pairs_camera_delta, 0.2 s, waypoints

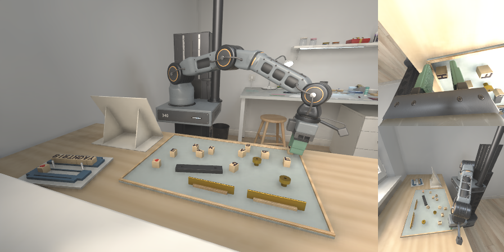R 372 75 621, -11 92 38, -40 31 -86, 38. Base. Camera 312, -1 -94 -33

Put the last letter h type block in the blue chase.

position x=-1 y=+0 z=+0 grip=-38 | base forward=+0 left=+0 turn_left=+0.0
